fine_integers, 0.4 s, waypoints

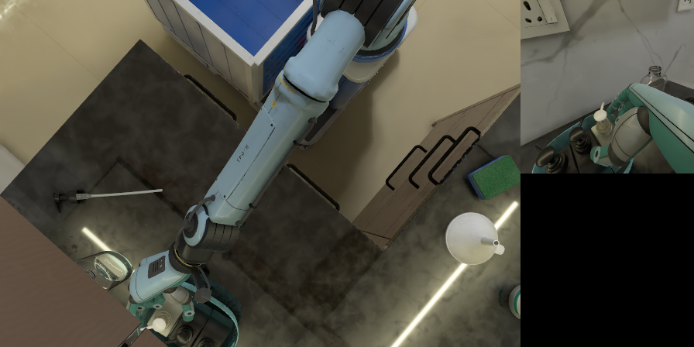R 351 -813 129, 49 -48 -73, -68 -73 2, 50, tips 18 10 148, 18 102 149, 8 52 88, -12 48 78, -26 46 71. Camera 344 -517 1161, -3 4 -100, 75 66 0
35118,-81252,12851,24953,-9781,9833,4969,1792,955,14783,1764,10227,14906,750,5182,8804,-1158,4774,7829,-2559,4640,7067

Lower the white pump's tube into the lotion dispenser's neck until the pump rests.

32014,-78205,16564,24953,-9787,9841,4970,1797,944,14783,1767,10271,14900,751,5194,8767,-1161,4768,7827,-2535,4643,7080
